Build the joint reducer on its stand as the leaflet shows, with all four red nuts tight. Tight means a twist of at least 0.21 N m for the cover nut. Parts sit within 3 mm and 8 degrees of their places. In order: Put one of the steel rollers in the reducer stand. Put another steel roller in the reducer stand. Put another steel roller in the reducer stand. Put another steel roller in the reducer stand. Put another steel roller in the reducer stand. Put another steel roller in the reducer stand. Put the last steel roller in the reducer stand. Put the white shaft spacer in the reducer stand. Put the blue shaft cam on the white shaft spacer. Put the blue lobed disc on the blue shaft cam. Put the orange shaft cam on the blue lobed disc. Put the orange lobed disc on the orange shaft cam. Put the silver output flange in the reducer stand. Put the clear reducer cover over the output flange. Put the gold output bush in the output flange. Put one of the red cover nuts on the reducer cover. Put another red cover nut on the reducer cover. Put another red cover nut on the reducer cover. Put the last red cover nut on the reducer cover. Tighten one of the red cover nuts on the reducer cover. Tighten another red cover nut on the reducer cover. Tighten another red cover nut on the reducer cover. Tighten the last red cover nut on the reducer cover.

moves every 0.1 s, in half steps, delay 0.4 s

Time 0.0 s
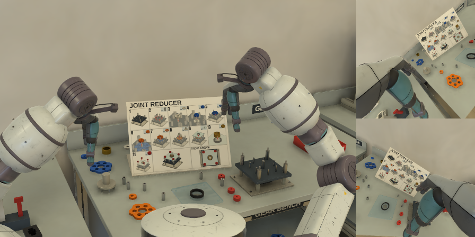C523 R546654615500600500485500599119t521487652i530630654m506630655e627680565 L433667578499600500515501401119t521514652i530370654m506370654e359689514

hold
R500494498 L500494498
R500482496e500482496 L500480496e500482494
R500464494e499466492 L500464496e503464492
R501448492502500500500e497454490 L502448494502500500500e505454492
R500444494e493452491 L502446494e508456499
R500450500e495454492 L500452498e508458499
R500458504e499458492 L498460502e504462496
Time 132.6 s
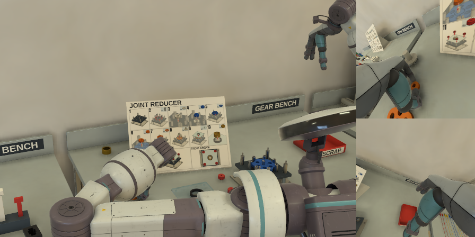C523 R635625695500600501486499599119t521487652i530630654m506630655e715651639 L461739622498600501594502466012t524466633i526421635m509446591e431690512

L510416503500528500500t501494498i501506498m500500496e503504486
L530400508500544500500e500502496
L553396515498556499500i501507497m500500496e497496507
L580414523500564500500
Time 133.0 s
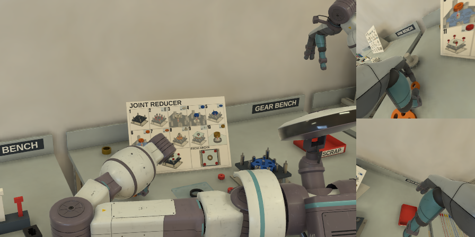C523 R635625695501600501486499599119t521487652i530630654m506630655e715651639 L461731622499600501592501462011t524465633i526422635m509446585e431690511

L600440528501570498500
L610468531499572497500t500493497m500499498
L610482531499570497500
L608492530501570498500
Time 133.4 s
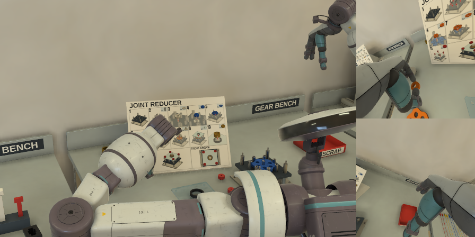C523 R635625695501600501486499599119t521487652i530630654m506630655e715651639 L471712625498600501572502431011t524465634i526422635m509446581e431689512

L606494529502570496500
L604492528500572496500
L601492529500572496500e502480552
L600494528500570496500e504476560
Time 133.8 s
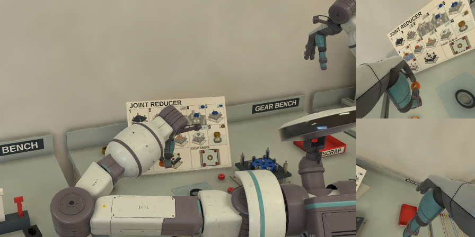C523 R635625695501600501486499599119t521487652i530630654m506630655e715651639 L496706631498600501524501403012t524465634i526422635m509445579e430685521

L600494528500570496500e504476569
L600494528500572496500e510476580
L599494530500572496500
L601494529499570497500
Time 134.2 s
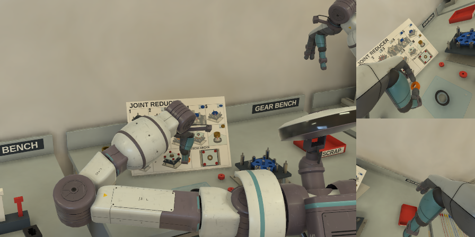C523 R635625695501600501486499599119t521487652i530630654m506630655e715650639 L514705636499600500480500402012t524465634i526422635m509445579e430681533

L605494531499570497500
L608494530499570497500
L611494532499570497500e545484631
L616494532499570497500e559486640
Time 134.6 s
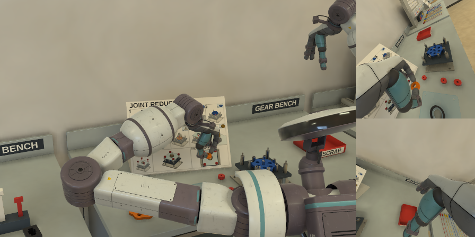C523 R635625695501600501486499599119t521487652i530630654m506630655e715651639 L535703642499600500434500424012t524465634i526422635m509445579e433676552

L619494533499570497500e575488648
L624502533499568497500e585498646
L621514534501562498500e595508639
L598536527500550500500e584520612
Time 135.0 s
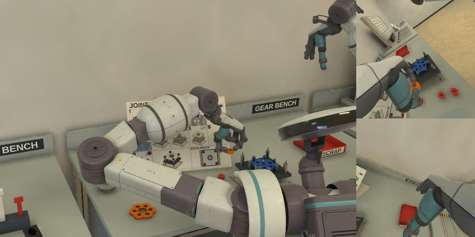C523 R635625695501600501486499599119t521487652i530630654m506630655e715650639 L557701648500600500406500466012t524465634i526422635m509445579e442672579

L567554517500538500500e563528577
L534552508501522498500e529526536
L510538503501508498500
L500522500
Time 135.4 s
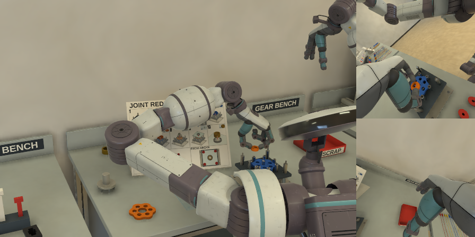C523 R636625695500600501486499599119t521487652i530630654m506630655e715651639 L583706655499600499401500513012t524465634i526422635m509445579e460673607

L500510500t501495498i500504499m500499499
L500504500t501497498i500503499m500499501
L500504500m500500502
Lm500501503
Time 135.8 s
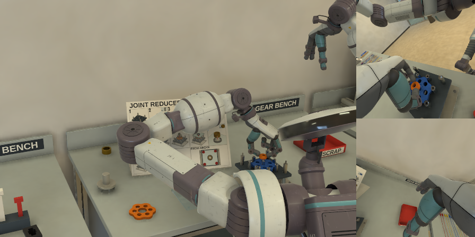C523 R635625695501600501486499599119t521487652i530630654m506630655e715651639 L585713655500600499402500520012t524465634i526422635m509445579e464678612

Lm500501503
hold
hold
L500502500495500502500
